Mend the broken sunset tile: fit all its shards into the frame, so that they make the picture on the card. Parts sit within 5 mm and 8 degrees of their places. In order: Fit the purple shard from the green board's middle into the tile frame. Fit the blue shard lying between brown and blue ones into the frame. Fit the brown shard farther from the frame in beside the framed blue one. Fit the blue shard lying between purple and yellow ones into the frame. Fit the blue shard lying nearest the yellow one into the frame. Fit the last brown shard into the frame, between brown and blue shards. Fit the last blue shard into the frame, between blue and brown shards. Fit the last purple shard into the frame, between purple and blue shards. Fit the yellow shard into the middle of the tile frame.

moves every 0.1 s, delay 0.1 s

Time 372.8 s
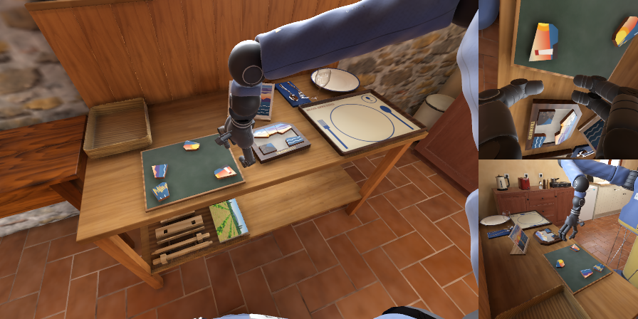C548 R495643378492598519442480579048t500464659i515534660m485535660e599521368

R481510480486497494500
R488509488490499495500
R494505494
R498501498
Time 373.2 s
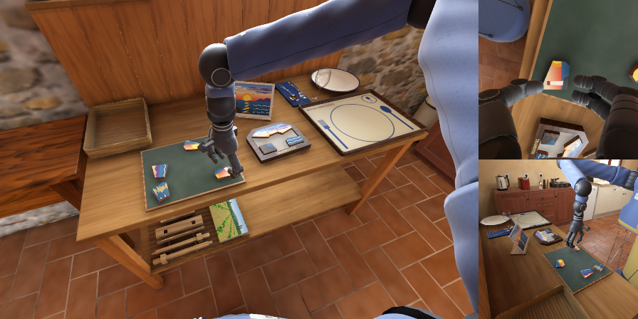C548 R488647370501600501439500579048t500464659i515534660m485535660e588524371

hold
hold
R499503499499499500500
R500508500
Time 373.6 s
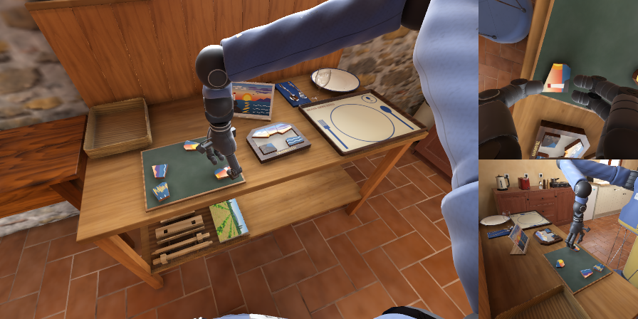C548 R488648370500600501439500579048t500464659i515534660m485535660e588524371

R500509500
R500508500
R500507499501500500500
R499505499
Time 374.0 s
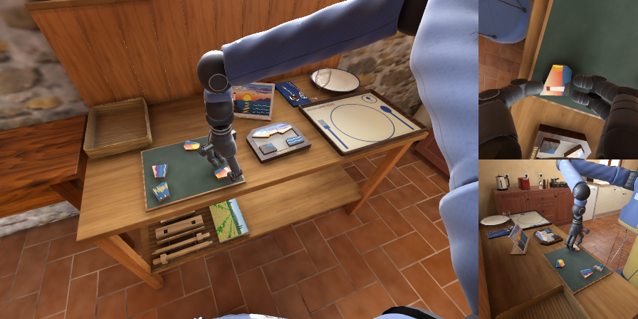C548 R488652370500600500438501579048t500464659i515534660m485535660e588528372

hold
hold
Rt500504500i500496500m500496500
Rt500505500i500495500m500495500
Rt500504500i500495500m500495500
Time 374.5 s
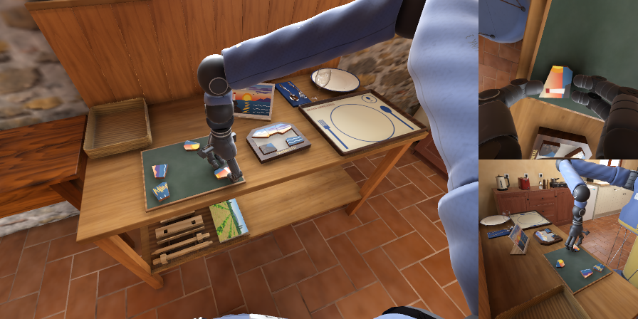C548 R488653370500600500438500579045t500465659i515533660m485533660e588528372

Rt500505500i500495500m500495500
Rt500502499i500499499m500499499
Rt500504498i500497499m500498499
Rt500507497i500495498m500496498
Rt500507497m500495498
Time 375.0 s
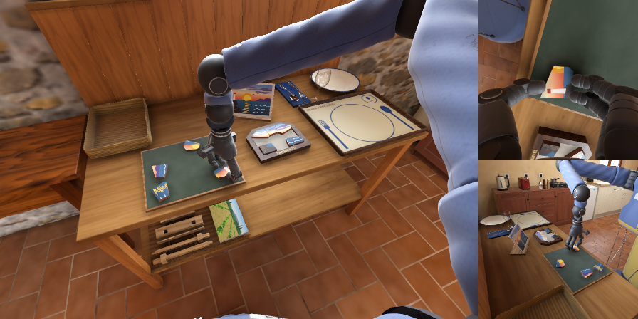C548 R488653370500600500438500579041t500468659i515530660m485531660e588528372

Ri500494498m500494498
Rt500507497
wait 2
R500497499
R500495499
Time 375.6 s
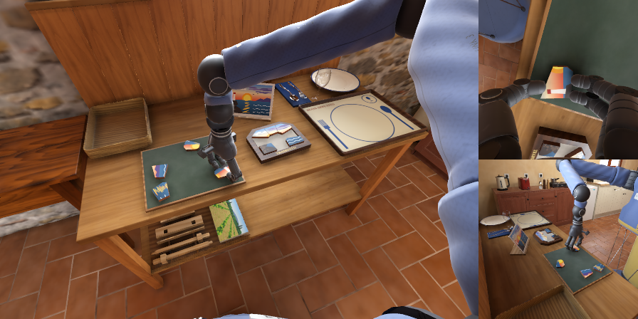C548 R488653370500600500438500579041t500468659i515530660m485531660e588528372

R499491499e501492498
R499488499500499500500e501492498
R501486501500495500500e504492497
R504485504500490500500
